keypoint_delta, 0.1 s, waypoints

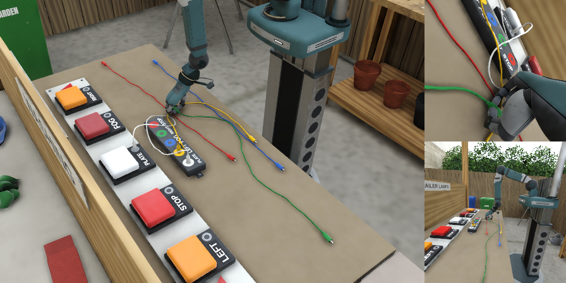R -149 1005 1299, -12 96 25, -73 8 -68, 0, tips 18 33 107, 19 54 110, 7 43 67. Base. Camera 1005, 0 67 74, 100 0 0

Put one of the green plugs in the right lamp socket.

R499502500495500497501499503t503522485i505477481m500500499 B500500500
